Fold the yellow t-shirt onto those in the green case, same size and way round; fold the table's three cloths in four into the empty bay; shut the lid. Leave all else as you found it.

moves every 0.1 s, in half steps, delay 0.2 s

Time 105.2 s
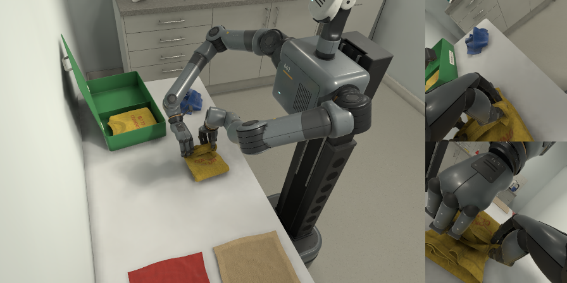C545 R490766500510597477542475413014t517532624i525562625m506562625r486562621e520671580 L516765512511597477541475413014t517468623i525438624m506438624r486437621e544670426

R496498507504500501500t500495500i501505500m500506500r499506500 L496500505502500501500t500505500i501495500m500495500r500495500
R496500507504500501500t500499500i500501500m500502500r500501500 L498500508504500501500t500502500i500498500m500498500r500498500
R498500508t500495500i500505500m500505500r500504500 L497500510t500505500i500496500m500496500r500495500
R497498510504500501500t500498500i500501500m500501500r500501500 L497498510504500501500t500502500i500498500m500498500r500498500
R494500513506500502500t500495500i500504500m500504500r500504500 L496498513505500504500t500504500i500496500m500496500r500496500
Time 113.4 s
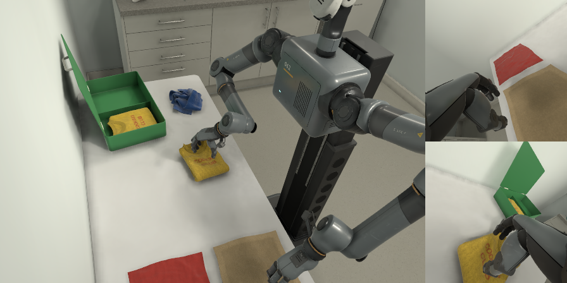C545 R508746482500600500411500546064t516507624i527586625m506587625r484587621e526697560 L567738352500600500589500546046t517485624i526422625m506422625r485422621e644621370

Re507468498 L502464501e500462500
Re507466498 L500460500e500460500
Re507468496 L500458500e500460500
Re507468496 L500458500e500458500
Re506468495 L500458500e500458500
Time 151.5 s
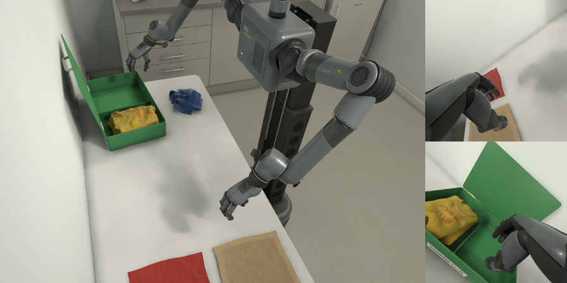C545 R425728602492600496416491446043t517517624i526577625m506576625r485577621e510629653 L534733407500600500589500545046t517485624i526422625m506422625r485422621e611616424

R512508462501474498500t500499500i500499500m500498500
R514508454502468499500t500505499i500497500m500498500r500497500
R515512457503468497500t500499501i500500501
R513510458501468496500t500503500i500499500r500497500
R513512458501468498500t501511498i500494499m500496499
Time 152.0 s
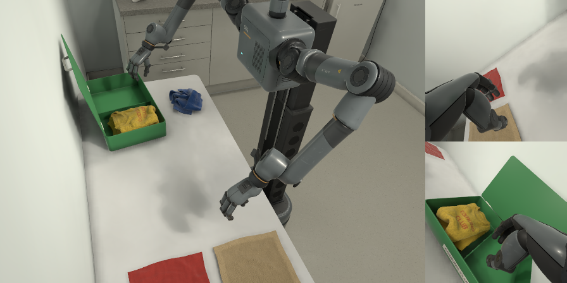C545 R428730591495600496432494427035t517522623i526573624m506574624r485574621e504629650 L534733407500600500589500545046t517485624i526422625m506422625r485422621e611616424

R512512460502468499500t500499500i500499500m500499500r500498500
R512512462502468499500t500504500i500497500m500498500 L500500500
R512512462501466498500t499497501i500500501r500498500
R514514462501466498500t500501500i500499500
R512514462501468498500t501509498i500494499m500497500r500497500
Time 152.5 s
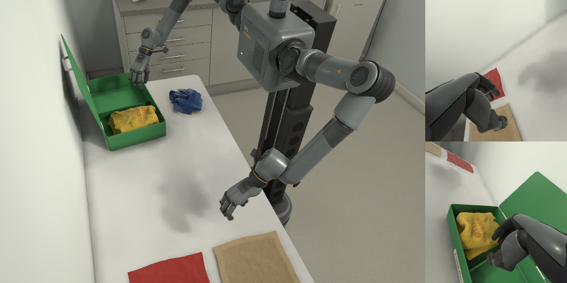C545 R431733580498600497456496410028t517527623i526570624m506571624r485571621e497632645 L534733407500600500589500545046t517485624i526422625m506422625r485422621e611616424

R513514464502468499500t500500501i500498500m500497501
R513514464502468501500t500504500i500497500m500499500r500497500
R514516462500468500500t499497501i500500501m500499500
R513518464501468498500t500502500i500498500m500498500r500498500
R512520466502468499500t501509497i500494498m500496499
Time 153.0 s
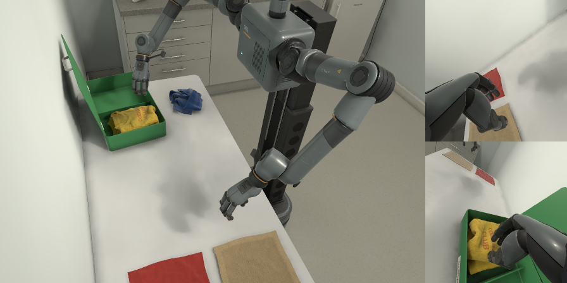C545 R435737570499600498485498401021t517530623i525566624m506569624r486567621e490636640 L534733407500600500589500545046t517485624i526422625m506422625r485422621e611616424

R512520468502468501500t500500501i500498500m500496500r500498500
R511522472502468501500t500502500i500498500m500499500
R510524476502468501500t499496502i500501501m500499501 L500500500
R508528481502468501500t500498500m500499500
R505532485500472500500
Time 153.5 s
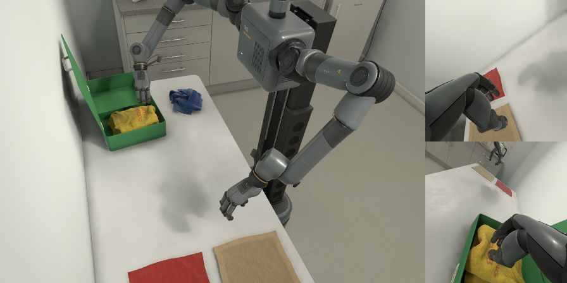C545 R438743562500600500516500401015t517533623i525563624m506565624r486564621e483641632 L534733407500600500589500545046t517485624i526422625m506422625r485422621e611616424

R504540489500480500500t500499500e479524466
R504548493500488500500e482528469
R503552497500492500500e489536476
R502550499500494500500e495540482
R501540498500494500500
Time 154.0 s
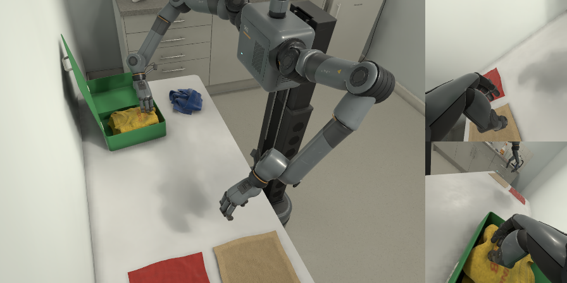C545 R439754559500600500535500406017t517530624i525563625m506564624r486564621e477648624 L534733407500600500589500545046t517485624i526422625m506422625r485422621e611617424

R501530498
R500516500
hold
hold
R500500500
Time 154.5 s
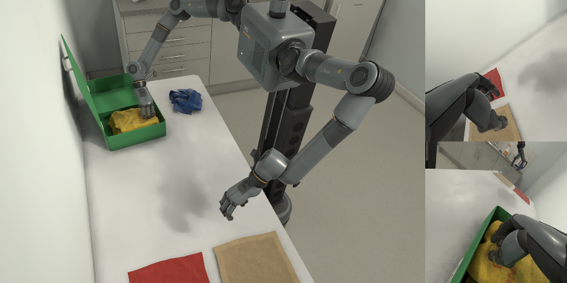C545 R439762558501600500538500407017t517530624i525563625m506564624r486564621e476656620 L534733407500600500589500545046t517485624i526422625m506422625r485422621e611617424

hold
hold
Rr500499500
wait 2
Rt500499500
R500500500
hold
Rr500501500
hold
R500504500t500501500
R500508500t500499500i500501500r500501500
R498508501t500498500i500502500m500502500r500502500
R496506501t500499500i500501500m500501500r500501500
